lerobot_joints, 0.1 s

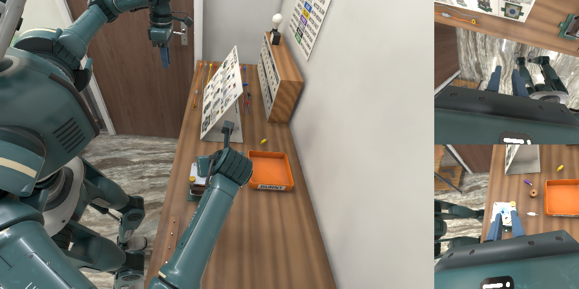R joints 70 50 -65 106 -75 68 -38, 452 -93 217, 2 67 -74, 100 -3 1, 19. L joints 121 69 -94 117 -69 106 35, 359 299 324, 1 -1 -100, -27 -96 0, 23. Torso joints 449. Base. Camera 344 -461 687, 20 66 -72, 97 -23 7
{"right_j1.pos": 70.3, "right_j2.pos": 49.9, "right_j3.pos": -65.2, "right_j4.pos": 106.2, "right_j5.pos": -74.6, "right_j6.pos": 68.0, "right_j7.pos": -38.4, "right_grip.pos": 17, "left_j1.pos": 120.6, "left_j2.pos": 68.7, "left_j3.pos": -93.9, "left_j4.pos": 116.9, "left_j5.pos": -68.6, "left_j6.pos": 106.0, "left_j7.pos": 35.2, "left_grip.pos": 21, "t1.pos": 448.7, "forward.pos": 0.0, "left.pos": 0.0, "turn_left.pos": 0.0}

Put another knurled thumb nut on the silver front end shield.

{"right_j1.pos": 66.7, "right_j2.pos": 49.3, "right_j3.pos": -66.6, "right_j4.pos": 105.0, "right_j5.pos": -76.8, "right_j6.pos": 65.4, "right_j7.pos": -41.4, "right_grip.pos": 8, "left_j1.pos": 120.6, "left_j2.pos": 68.7, "left_j3.pos": -93.9, "left_j4.pos": 116.9, "left_j5.pos": -68.6, "left_j6.pos": 106.0, "left_j7.pos": 35.2, "left_grip.pos": 21, "t1.pos": 448.7, "forward.pos": -0.1, "left.pos": 0.1, "turn_left.pos": 0.0}
